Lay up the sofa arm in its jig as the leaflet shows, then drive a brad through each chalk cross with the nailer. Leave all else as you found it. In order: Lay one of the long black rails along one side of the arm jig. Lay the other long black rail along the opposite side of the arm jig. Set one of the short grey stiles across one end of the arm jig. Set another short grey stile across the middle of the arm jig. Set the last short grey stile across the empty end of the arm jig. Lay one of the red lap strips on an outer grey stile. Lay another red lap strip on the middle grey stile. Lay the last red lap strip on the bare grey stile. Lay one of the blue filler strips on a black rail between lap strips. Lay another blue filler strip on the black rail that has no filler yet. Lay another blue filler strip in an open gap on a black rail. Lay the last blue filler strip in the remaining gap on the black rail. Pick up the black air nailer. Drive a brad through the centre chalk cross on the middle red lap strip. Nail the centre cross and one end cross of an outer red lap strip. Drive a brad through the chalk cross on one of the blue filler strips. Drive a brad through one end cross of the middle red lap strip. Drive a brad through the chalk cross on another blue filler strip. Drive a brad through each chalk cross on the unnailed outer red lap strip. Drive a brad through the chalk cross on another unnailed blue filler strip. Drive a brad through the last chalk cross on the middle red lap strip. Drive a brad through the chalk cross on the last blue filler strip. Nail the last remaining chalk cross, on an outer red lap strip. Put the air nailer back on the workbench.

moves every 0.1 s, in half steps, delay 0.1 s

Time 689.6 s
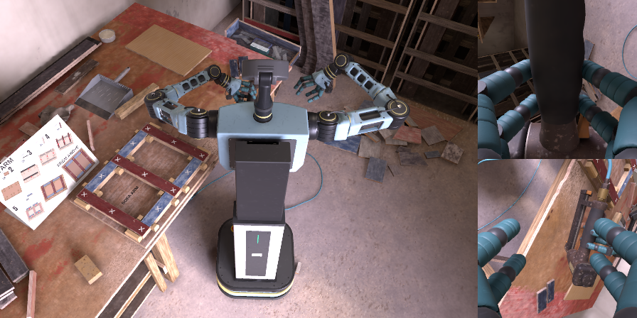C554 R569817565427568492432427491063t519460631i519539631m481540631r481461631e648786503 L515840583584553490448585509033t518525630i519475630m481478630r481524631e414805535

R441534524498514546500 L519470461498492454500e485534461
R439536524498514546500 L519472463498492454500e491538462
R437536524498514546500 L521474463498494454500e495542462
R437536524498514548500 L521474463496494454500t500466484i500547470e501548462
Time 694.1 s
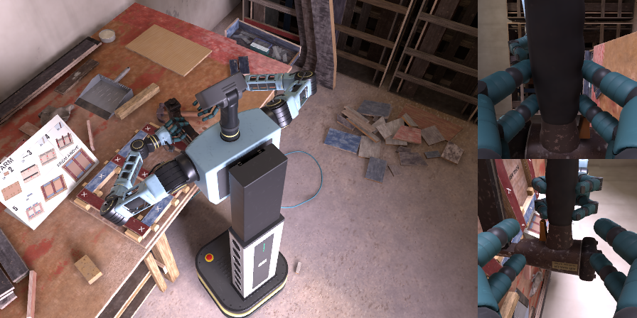C554 R451828545425520437485402488063t519460631i519539631m481540631r481461631e562799563 L435831526576500565499600500033t519525630i519475630m481478630r481524631e391824410

B491516567
B492515561
B493513554
Li500547471r500451466 B494512547
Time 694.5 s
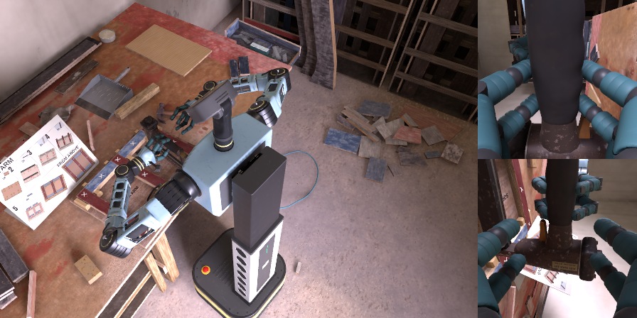C554 R431828526439520423487402485063t519460631i519539631m481540631r481461631e537799566 L419831504562500579499600500033t519525630i519475630m481478630r481524631e398824383

B495510539
B496508530
B497505521
B499502511
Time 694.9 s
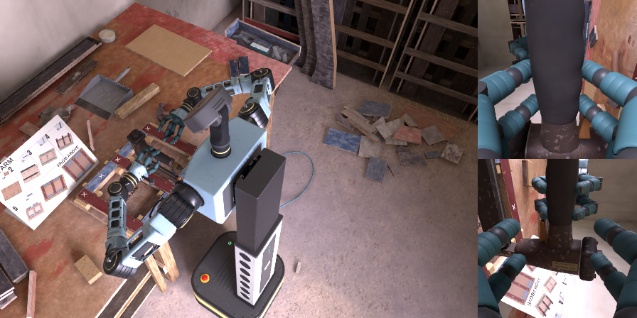C554 R422828513448520417489402484063t519460631i519539631m481540631r481461631e524799565 L413831491553500585499600500033t519525630i519475630m481478630r481524631e404824370

hold
hold
hold
hold
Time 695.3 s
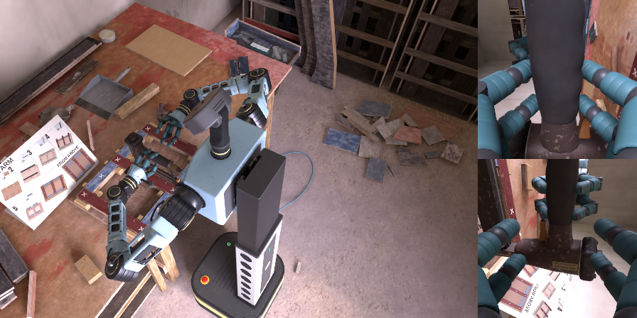C554 R421828513448519417489402484063t519460631i519539631m481540631r481461631e524799565 L412831490552500585499600500033t519525630i519475630m481478630r481524631e404824369

hold
hold
hold
hold
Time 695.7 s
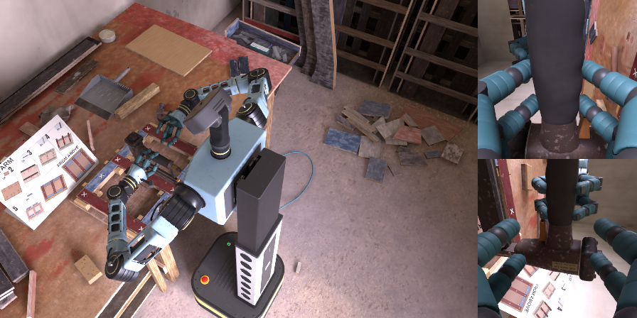C554 R421828513448520417489402484063t519460631i519539631m481540631r481461631e524799565 L412831490552500585499600500033t519525630i519475630m481478630r481524631e404824369

hold
hold
hold
hold
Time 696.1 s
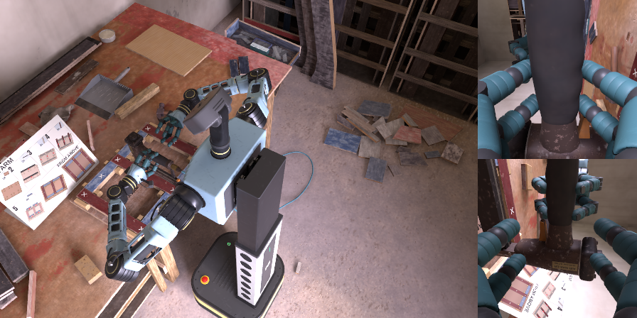C554 R421828513448519417489402484063t519460631i519539631m481540631r481461631e524799565 L412831490552500585499600500033t519525630i519475630m481478630r481524631e404824369

hold
hold
hold
hold
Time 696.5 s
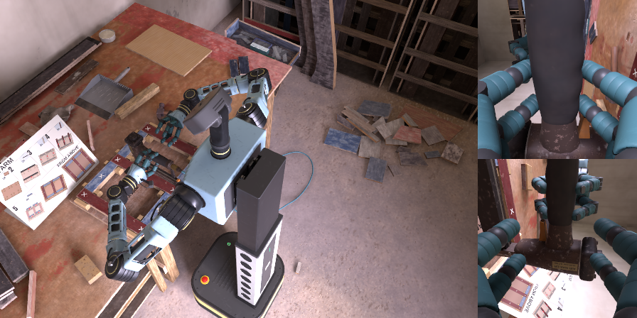C554 R421828513448519417489402484063t519460631i519539631m481540631r481461631e524799565 L412831490552500585499600500033t519525630i519475630m481478630r481524631e404824369

hold
hold
R502500496
R495506489 L502500499
R486518478e481528495 L502508499503498501500
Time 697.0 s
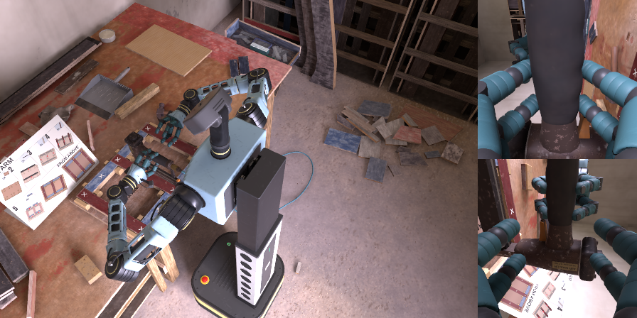C554 R421828512448519417489402484063t519460631i519539631m481540631r481461631e523799565 L412831490552500585499600500033t519525630i519475630m481478630r481524631e404824369

R473536463e463550490 L498520501503496501500t500467485m500546466r500451465
R462548450e455566483 L498530504
R459548445e452566480 L496528505e517528513
R463540448e457560479 L498522504501498502500
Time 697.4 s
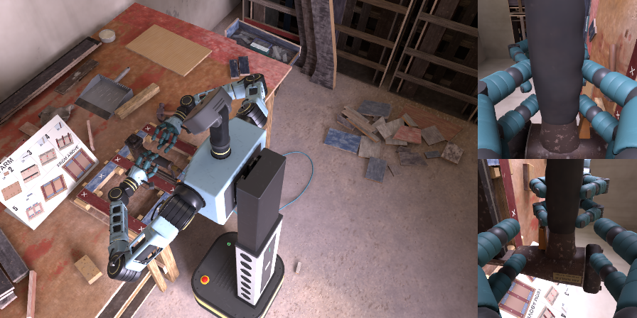C554 R415835506449519416489402484063t519460631i519539631m481540631r481461631e517808563 L411836491551499586500600501033t519525630i519475630m481479630r481525631e406827370

R468528452e461550479 L498510501
R473518453t500501500i500499500m500499500r500501500
R477510455t500507500i500490500m500490500r500510500 L503498498
R482506464t500503500i500498500m500497500r500502500
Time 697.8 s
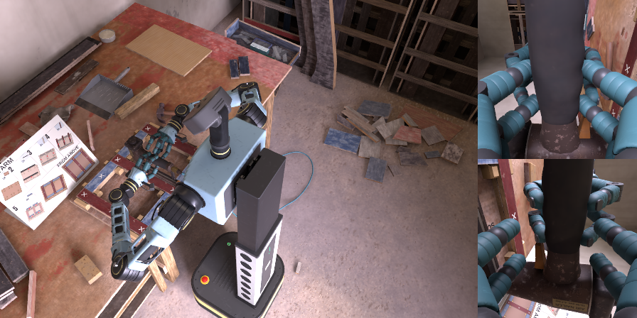C554 R410839498449519416489402484059t519462631i519537631m481538631r481463631e512815560 L411838491550499587500600501033t519525630i519475630m481479630r481525631e407829371

R490502476t500509500i500487499m500487499r500513499
Rt500498500i500503500m500502500r500497500
hold
Ri500505500m500506500
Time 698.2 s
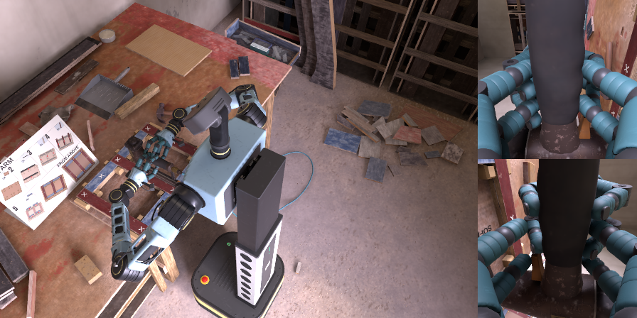C554 R408840495448520417489402484055t519464631i519535631m481534631r481464631e510816560 L411838491550500587500600501033t519525630i519475630m481479630r481525631e407829371

Rm500503500
Ri500501500
hold
hold
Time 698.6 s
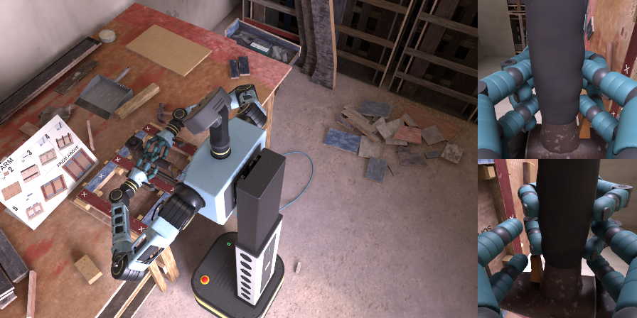C554 R408840495448520417489402484059t519463631i519537631m481537631r481463631e510816560 L411838491550500587500600501033t519525630i519475630m481479630r481525631e407829371

R502500499
hold
R502500499
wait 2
R503506498 L502502499502500503500
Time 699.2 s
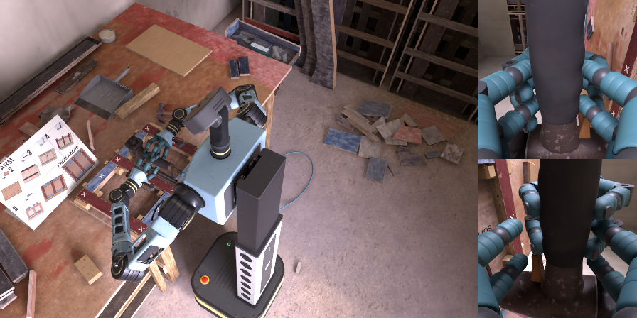C554 R408840495448520417489402484059t519463631i519537631m481537631r481463631e510816559 L411838491550500587500600501033t519525630i519475630m481479630r481525631e407829371

R503514498 L502510499502502503500
R503518498499498503500 L502514499500502500500
R503514498 L502514499496502493500
R504512500 L502516499493500488500
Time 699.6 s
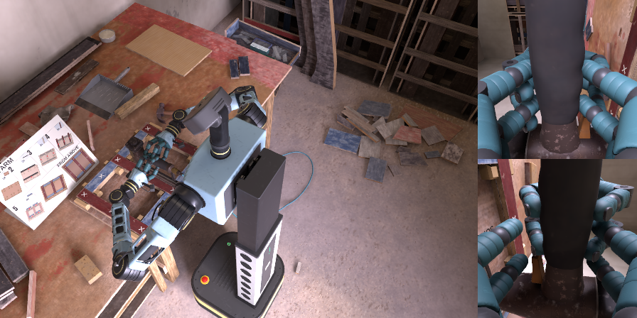C554 R408843495449519416490402484059t519463631i519537631m481537631r481463631e510818559 L411841491551499586501600500033t519525630i519475630m481478630r481524631e408830372

R503508498500500500500 L503516498492500486500
R503506498
L501510497
hold
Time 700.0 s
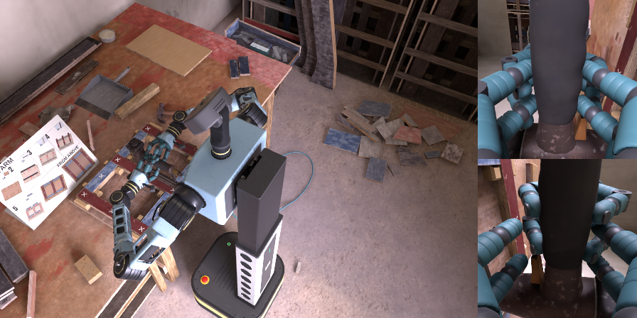C554 R408844495449519416490402484059t519463631i519537631m481537631r481463631e510819558 L411842491551499586505600498033t518525630i519475630m481477630r481523630e408830373

hold
hold
hold
hold
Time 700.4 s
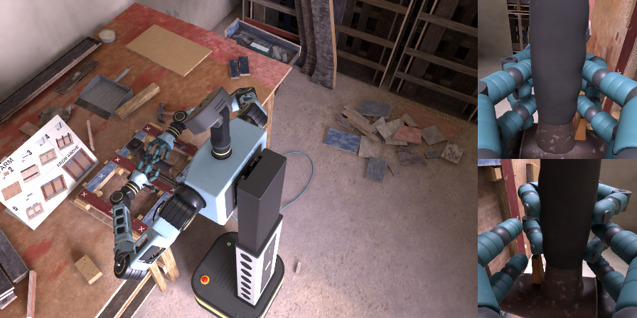C554 R409844495449519416490402484059t519463631i519537631m481537631r481463631e510819558 L411842491551499586505600499033t518525630i519475630m481476630r481523630e408831373

L499504498494498494500
R498500501
hold
hold
R499498498 Lm500548465r500453467
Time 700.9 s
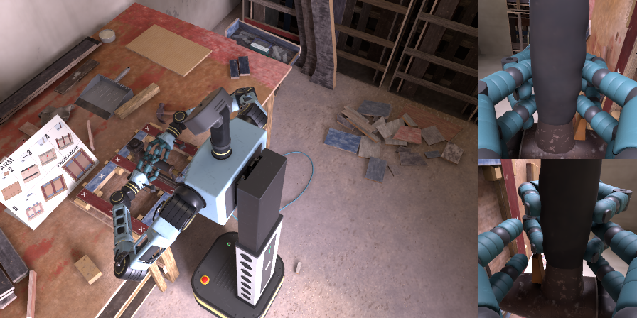C554 R408844495449519416490402484059t519463631i519537631m481537631r481463631e509819558 L411842491551499586505600498033t518525630i519475630m481476630r481522630e408831372

hold
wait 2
Rt500512500i500488500m500488500r500512500
hold
Rt500512500i500488500m500488500r500512500
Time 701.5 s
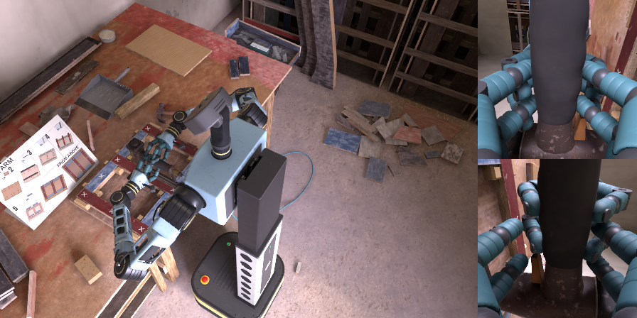C554 R408844495449519416490402484048t519469631i519533631m481532631r481467631e509819558 L411842491550499586505600498033t518525630i519475630m481476630r481522630e408831372

Rt500501500i500494499m500495499r500506499
Rt500510496i500477493m500477493r500525493
Rt500521490i500459481m500460481r500543481
Rt500529486i500450470m500450470r500552470
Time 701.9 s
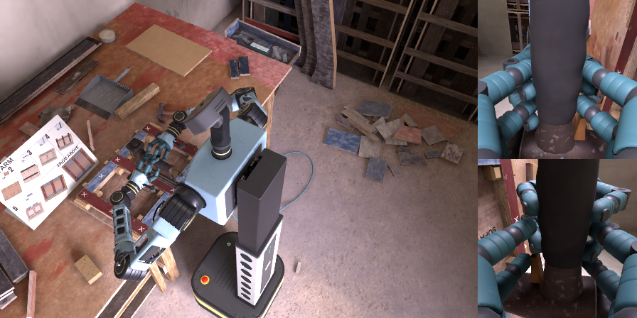C554 R408844495449519416490402484035t519478629i519529631m481528631r481470631e509819558 L411843491550499586505600498033t518525630i519475630m481476630r481522630e408831373

Rt500526487i500451470r500547472
R499500503t500513496i500472490m500472490r500526491 L499498498496500498500
R499494503t500499500i500501500m500501500r500499500 L499488498500500504500
R499484503t500497500i500502500m500502500r500497500 L499476498504500510500
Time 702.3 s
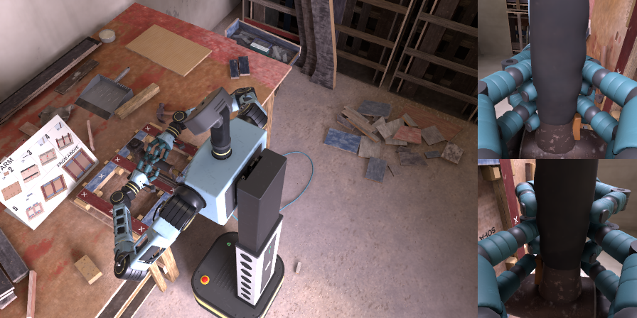C554 R408843495449519416490402484035t519479628i519529631m481529631r481470631e509819558 L411842491550499586503600499033t518525630i519475630m481477630r481523630e408831373

R499472503t500495501i500504500m500504500r500497500 L499462498506500510500
R504466507t500488502i500507500m500507500r500495500 L504458502505500509500
R513466518t500488502i500508500m500508500r500495500 L513458513
R529476536i500505500r500495500e527474514 L528468534
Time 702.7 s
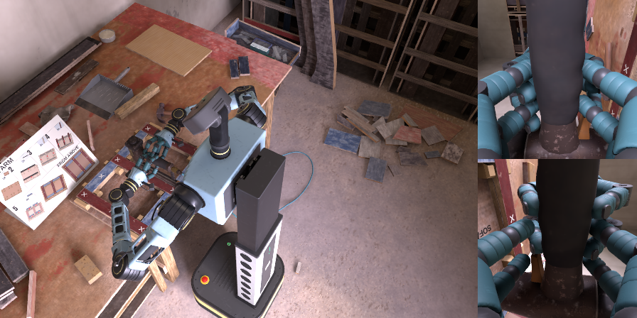C554 R408839497449519416490402484052t519468630i519536631m481536631r481463631e510816559 L411837492550500586499600501033t519525630i519475630m481478630r481524630e407829372

R545486562t500495501i500501500m500502500r500499500 L546478563
R557494585r500501500 L557488585e486518572
R562498598m500499500e562478506 L562492598e487520583
R565500598500500500500e560478503 L566494600e490518591
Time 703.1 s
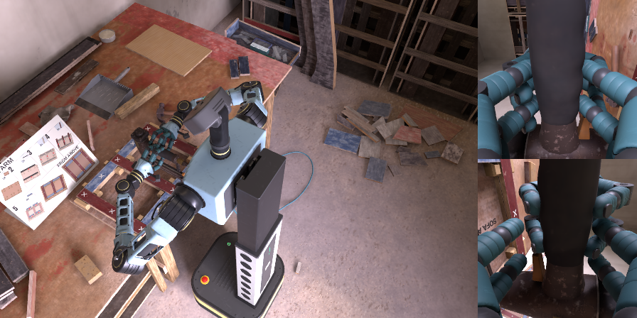C554 R415838509449519416490402484059t519463631i519538631m481538631r481462631e519812562 L419836504551500586499600501033t519525630i519475630m481478630r481524630e405832381

R565500598 L566494600e495516595
R567500597 L567494597e499512597
R565498598 L566492596e502508599
R565498598 L567492597e508504601
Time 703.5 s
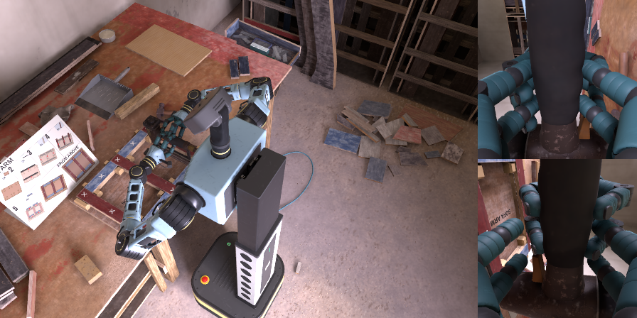C554 R426838525448519416490402484059t519463631i519538631m481537631r481462631e528807562 L429836521551500586499600501033t519525630i519475630m481478630r481525630e405835397

R565498598 L565492598e514502604
R558504587 L558498587e520502593
R545514566 L545508566e523504572
R531516542 L531512542
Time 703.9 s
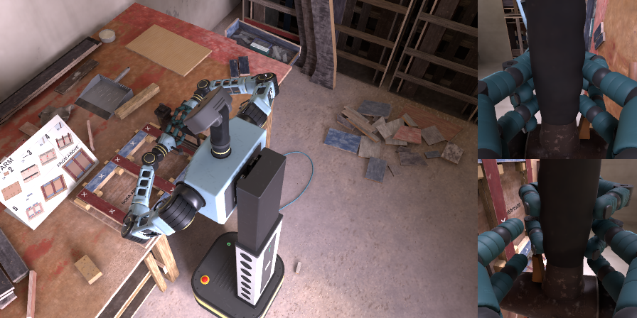C554 R435838541449519416490402484059t519463631i519538631m481537631r481463631e532803562 L438836536551500586499600501033t519525630i519475630m481478630r481525630e408835412

R516512518
hold
hold
L502494496
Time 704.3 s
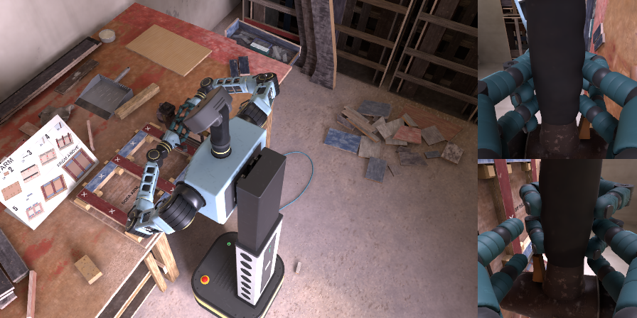C554 R437840543449519416490402484059t519463631i519538631m481537631r481463631e532803562 L440838539551500586499600501033t519525630i519475630m481478630r481525630e410836415

hold
hold
hold
R501496494
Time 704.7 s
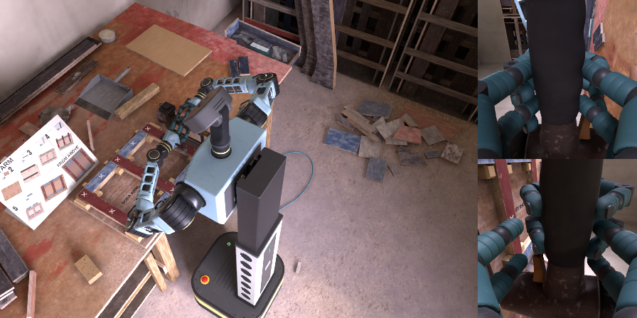C554 R437840544449519416490402484059t519463631i519538631m481537631r481463631e532803562 L440838539551500586499600501033t519525630i519475630m481478630r481525630e410836415

R502496492 L499494494
hold
hold
hold
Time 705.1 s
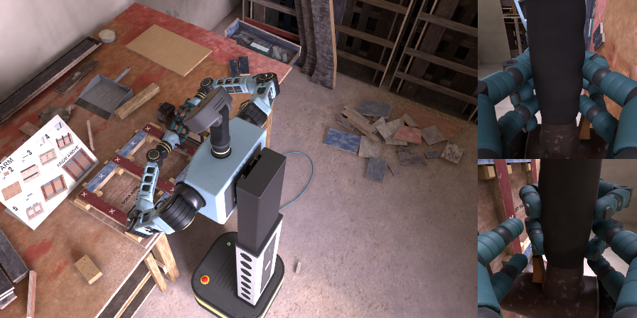C554 R437840543449519416490402484059t519463631i519538631m481537631r481463631e533803562 L440838539551500586499600501033t519525630i519475630m481478630r481525630e410836415

R502498496
L502492496
hold
R502500496 L502496496
R501508494 L502504496
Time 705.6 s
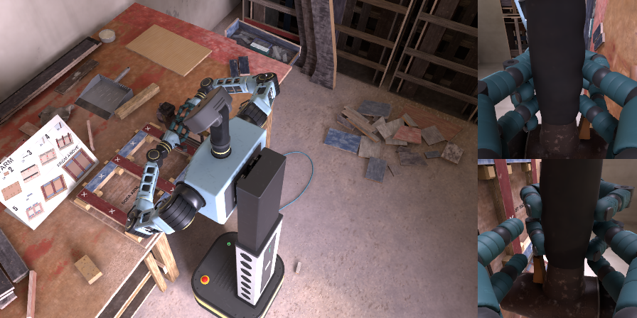C554 R437840543449519416490402484059t519463631i519538631m481537631r481463631e533803562 L440838539551500586499600501033t519525630i519475630m481478630r481525630e410836415

R503516493 L504512495502500499500
R504516495 L502516496500500496500
R504514495 L501514494496500490500
R504510495 L501514494493500488500
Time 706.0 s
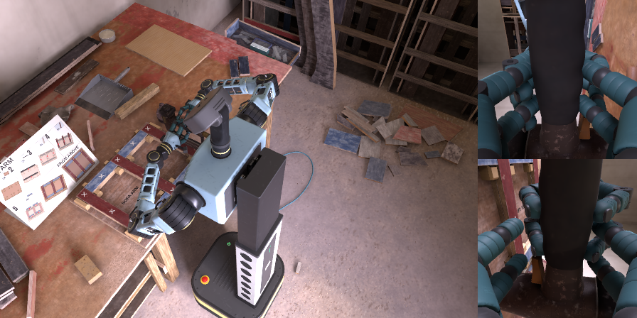C554 R438843543449519416490402484059t519463631i519538631m481537631r481463631e532804562 L440841539551499586502600500033t519525630i519476630m481478630r481524630e412838415

R502508496 L501516494492500486500
hold
R501502497
hold
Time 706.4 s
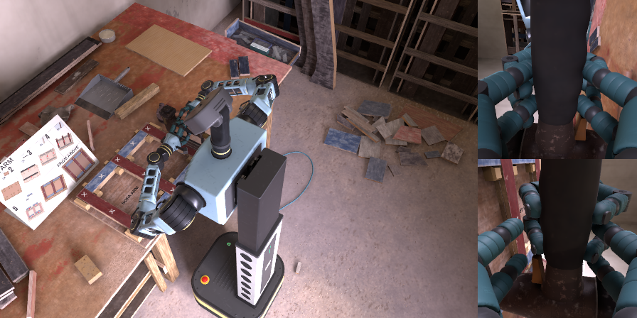C554 R438844543449519416490402484058t519463631i519537631m481537631r481463631e532805562 L440842539551499586506600498033t518525630i519476630m481477630r481523630e413838415

Rt499508500i500492500m500492500r500508500
Rt499512500i500488500m500488500r500512500
Rt500512500i500488500m500488500r500512500
Rt500501500i500497500m500498500r500502500
Rt500507497i500482495m500483496r500518496
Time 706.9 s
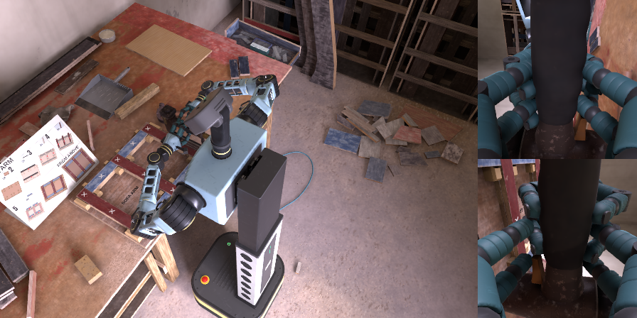C554 R438844543449519416490402484041t519475631i519532632m481531631r481467631e532805562 L441842539551499586505600498033t518525630i519476630m481477630r481523630e413838415

Rt500519492i500464486m500465486r500537486
Rt500530485i500449471m500450471r500552471
Ri500450470m500451470
R500500500t500517493i500464485m500465485r500533486 L496500498497500495500
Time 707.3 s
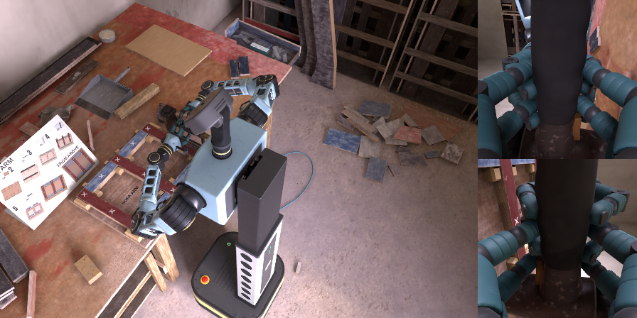C554 R438844542449519416490402484032t519480628i519529631m481528630r481474630e532805562 L441842539551499586505600498033t518525630i519476630m481477630r481523630e413838415

R500494500t500503499i500491498m500491498r500507498 L498492497501500502500
R498486501t500498501i500502500m500502500r500497500 L498480497502500508500
R498474501t500496501i500504500m500504500r500496500 L498464497505500509500
R502466496t500490501i500506500m500506500r500497500 L503456493505500509500
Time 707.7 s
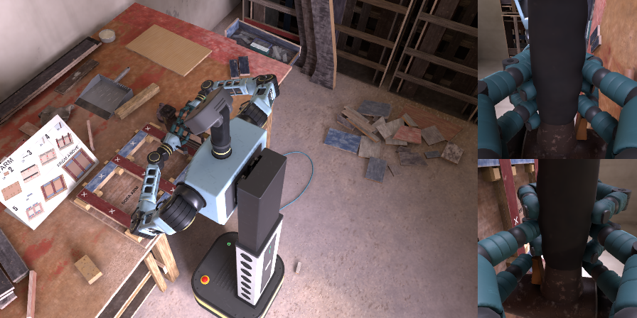C554 R438842543449519416490402484039t519478629i519532631m481531631r481467631e532804562 L440841539551500586501600500033t519525630i519476630m481478630r481524630e412838415

R516466488t500486501i500508500m500509500r500495500 L518456487e475482494
R531470478t500489501i500507500m500506500r500494500 L533464477e478484488
R541482470t500493501i500501500m500502500r500497500 L541474470e484490486
R545490470t500497501 L544484468e491496485
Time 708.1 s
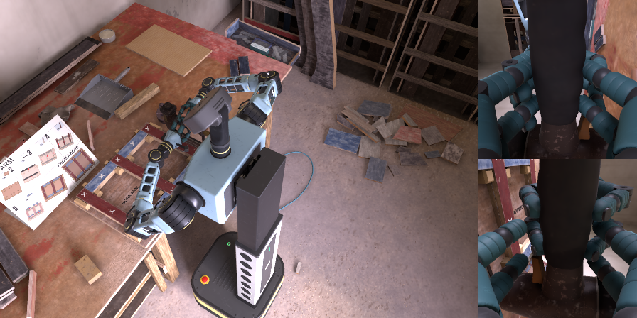C554 R441838541448519416490402484059t519465630i519539631m481538631r481462631e536799562 L444836537550500586499600501033t519525630i519476630m481479630r481525630e408835413

R545496470r500501500e531474493 L542490469e493500485
R543498471e533482489 L542494472e494500487
R543500471e534486486 L543494471e494498487
R541500470e531490486 L543494471e494496490
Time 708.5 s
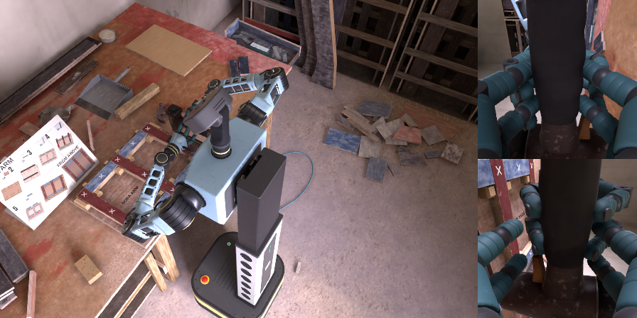C554 R448838537448519417490402484058t519463631i519537631m481537631r481462631e542794560 L450836533550500586500600501033t519525630i519476630m481479630r481525630e407835410

R541498470e531492486 L539494471e492494491
R539498471e532500483 L537494473e491494494
R538498474e538514477 L536494475e491492496
R539498476 L536494475e491492496
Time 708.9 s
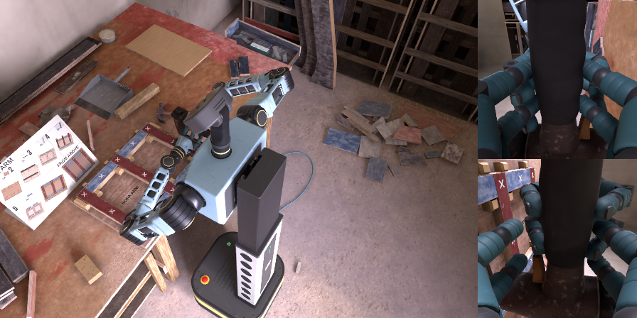C554 R453838533449519416490402484058t519463631i519537631m481537631r481463631e548794558 L457835529550499586500600501033t519525630i519476630m481479630r481525630e406834408

R539496476 L536494475e490490499
R542496472e548546452 L540494473e487486501
R564496459e567566421 L562494460e473472510
R582500447e580578390 L582496447e467462518
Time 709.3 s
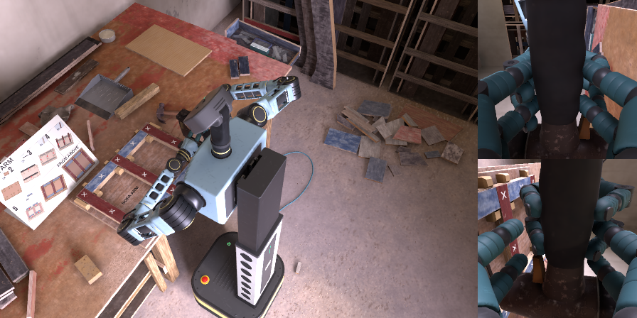C554 R460838529449519416490402484058t519463631i519537631m481537631r481463631e557801549 L463835525550499586500600501033t519525630i519476630m481479630r481525630e403832408

R582508447e569572387 L581506445e477472516
R567516456e547554408 L563514454e495492508
R539516471e522534444 L537514473e504504502
R517510485 Le504504502
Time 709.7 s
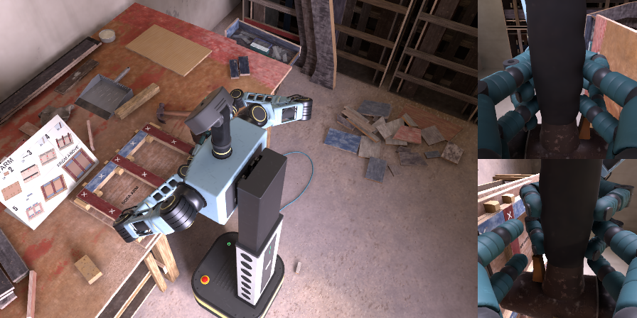C554 R472839522448519417490402484058t519463631i519537631m481537631r481463631e566811533 L475837518550499586500600501033t519525630i519476630m481479630r481525630e401830409

L504500495
hold
L504494495502502503500
L503494493
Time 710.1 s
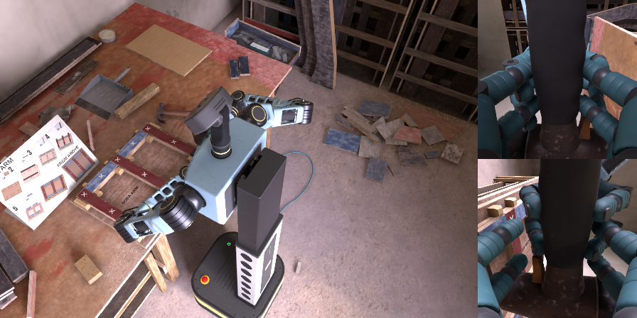C554 R472840522449519416490402484058t519463631i519537631m481537631r481463631e567812532 L475838518551499586500600501033t519525630i519476630m481479630r481525630e402830409

hold
hold
hold
hold
